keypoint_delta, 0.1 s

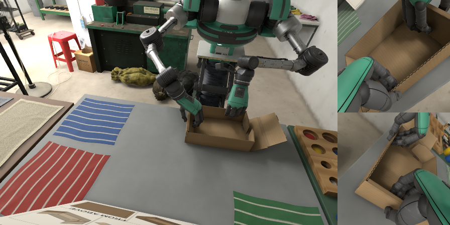R 112 523 575, -1 100 0, 99 1 -16, 21, tips 16 32 123, 21 68 126, 4 69 125, -12 70 121, -28 66 109. L 280 513 618, 3 98 22, 27 -22 94, 0, tips 15 -39 124, 19 -51 124, 5 -50 125, -12 -48 121, -28 -49 109. Base. Camera 1357, 3 65 76, 100 -5 0

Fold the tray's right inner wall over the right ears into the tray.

R500501499517499498485499503t500511497i500492498m500497500r500499500l500500500 L501508499502499506500501497t500465481i501515493m500507497r501504498l500500500 B500500500
